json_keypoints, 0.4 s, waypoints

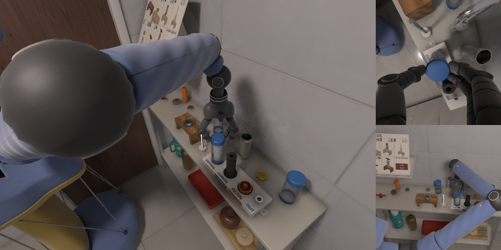R 635 -550 175, 1 0 -100, 81 -59 0, 49, tips 0 -39 176, 15 32 178, -15 32 178. Base. Camera 227 -919 716, 45 62 -65, 76 -65 -9
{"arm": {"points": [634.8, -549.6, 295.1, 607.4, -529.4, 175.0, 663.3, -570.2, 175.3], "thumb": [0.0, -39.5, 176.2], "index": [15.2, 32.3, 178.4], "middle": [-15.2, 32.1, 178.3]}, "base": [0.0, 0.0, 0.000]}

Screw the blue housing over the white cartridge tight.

{"arm": {"points": [634.1, -550.7, 294.3, 614.0, -532.5, 174.2, 655.0, -568.5, 174.3], "thumb": [0.0, -37.6, 176.2], "index": [15.2, 30.2, 178.4], "middle": [-15.2, 30.0, 178.3]}, "base": [-0.1, 0.0, 0.000]}
